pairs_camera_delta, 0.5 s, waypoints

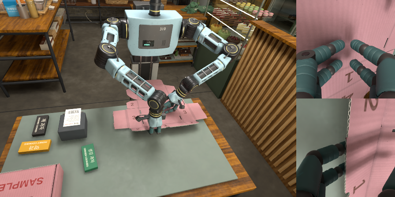R 23 169 900, -7 74 67, -22 -67 71, 70, tips 19 6 124, 19 92 115, -19 92 115, -19 4 122. L 96 64 1041, -59 65 48, -77 -29 -56, 7, tips 19 15 131, 19 -9 129, -19 -13 130, -19 15 131. Base. Camera 776, 7 -74 -67

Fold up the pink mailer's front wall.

R: position x=-15 y=-55 z=+29 rotation rx=-0.1 ry=+0.9 rz=+0.8 grip=-4 thumb thumb_x=+0 thumb_y=+5 thumb_z=-5 index index_x=+0 index_y=+0 index_z=-1 middle middle_x=+0 middle_y=+0 middle_z=-1 ring ring_x=+0 ring_y=+13 ring_z=-11 | L: position x=-2 y=+3 z=+6 rotation rx=+0.8 ry=+0.1 rz=+0.0 grip=+30 thumb thumb_x=+0 thumb_y=+0 thumb_z=+0 index index_x=+0 index_y=-30 index_z=+6 middle middle_x=+0 middle_y=-8 middle_z=+3 ring ring_x=+0 ring_y=+0 ring_z=+0 | base forward=+0 left=+0 turn_left=+0.0
